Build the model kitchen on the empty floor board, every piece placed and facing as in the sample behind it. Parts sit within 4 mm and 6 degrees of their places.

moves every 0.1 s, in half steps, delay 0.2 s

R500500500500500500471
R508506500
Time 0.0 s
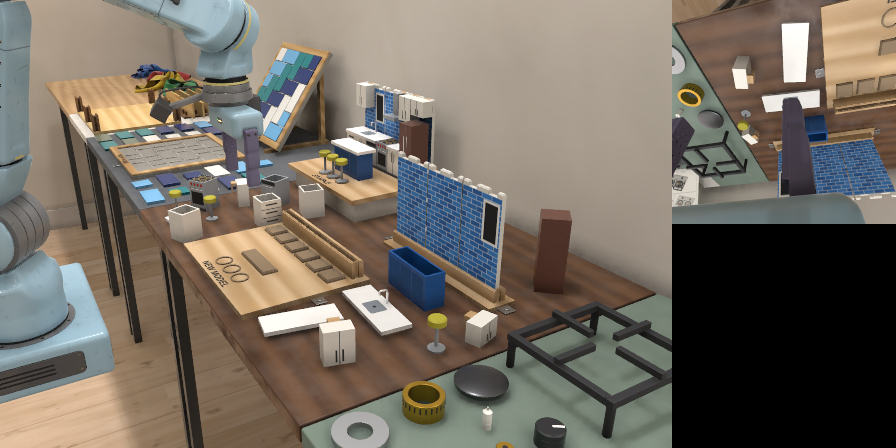C522 R462565468500600499452501588072e385493482

R523516498
R549536496
R574554492
R595568491
R603574491
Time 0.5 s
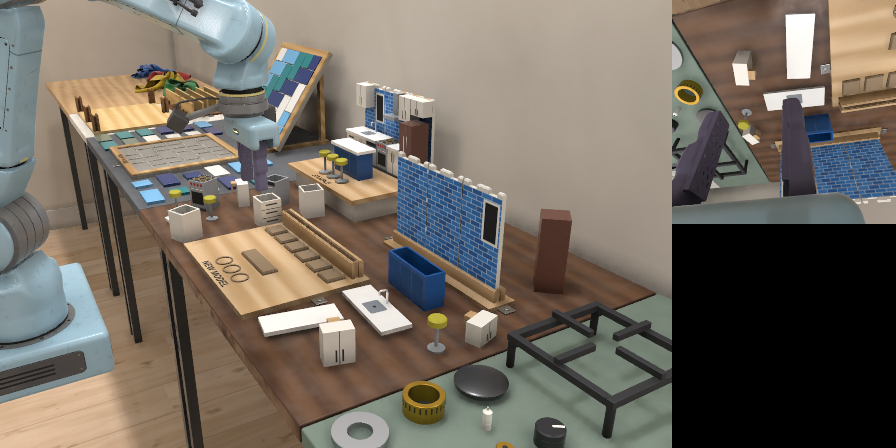C522 R470570467500600499452501588043e391495481

R605578491
R607580492
R607578492
R605576491
R606576490
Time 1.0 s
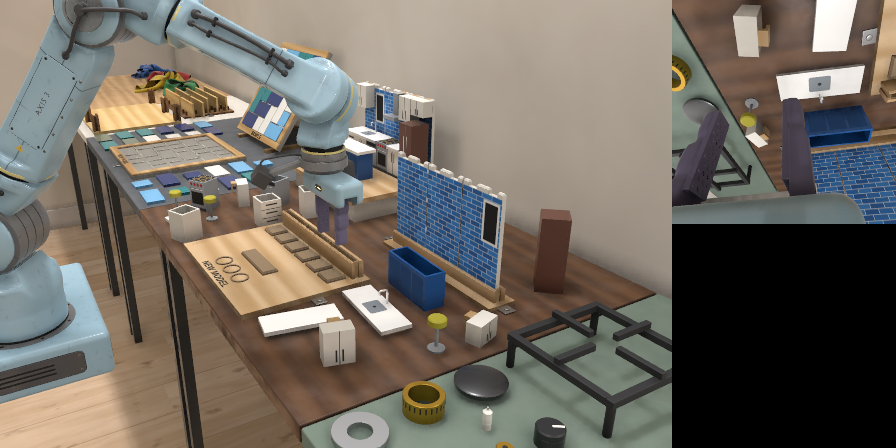C522 R498590465500600499452500588043e420509478

R608578490
R601572490
R588564493502502500500
R565552494
R536542495500500498500
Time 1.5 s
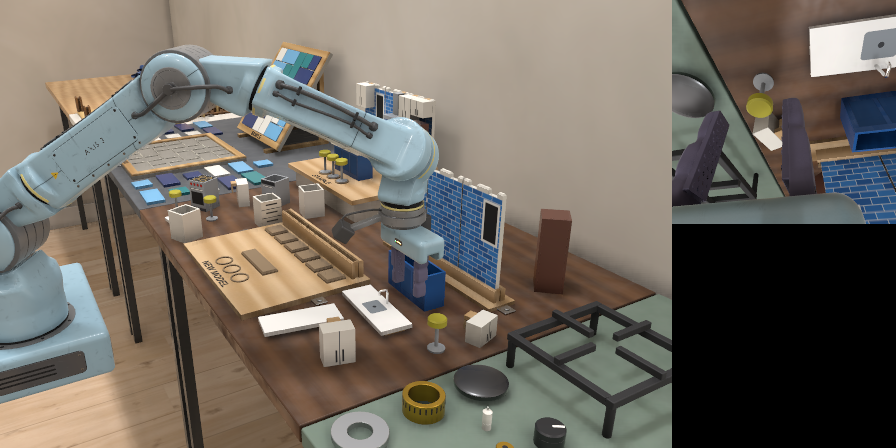C522 R526610462500600500452500588043e446534475

R515524498
hold
R502502500
hold
hold
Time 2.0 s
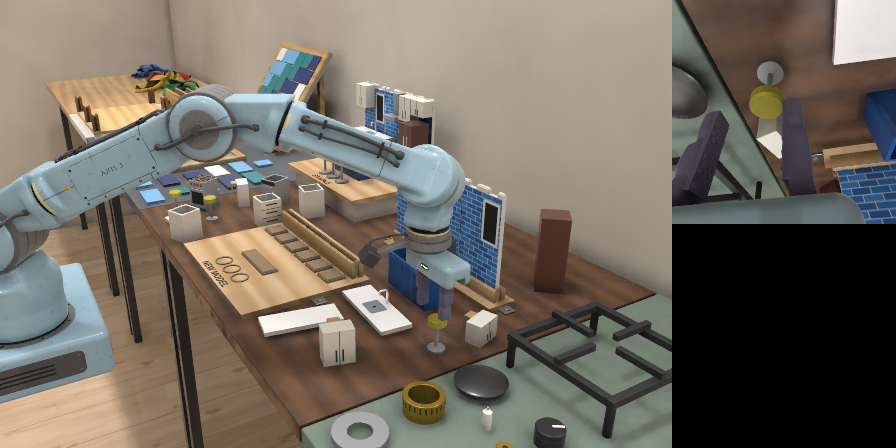C522 R533618462500600500452500588043e454548474

R507506504
R516518510
R516532510
R507540506
R502534500
R503518497500500500482
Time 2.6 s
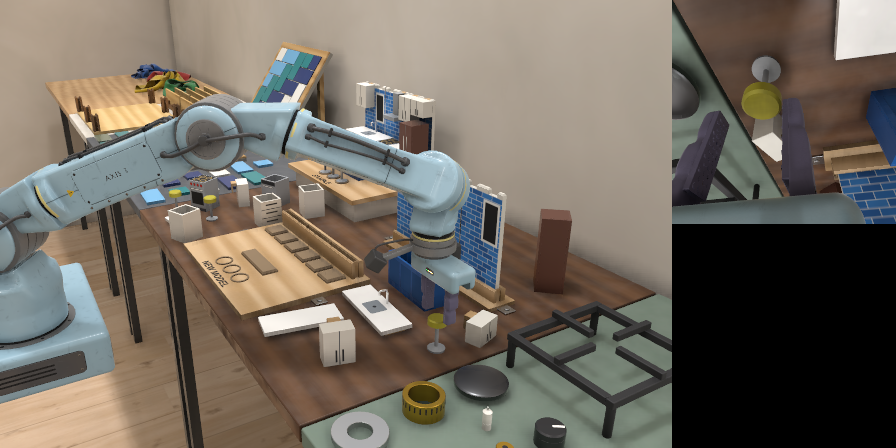C522 R535622463500600500452500588043e457553474

hold
hold
hold
hold
hold
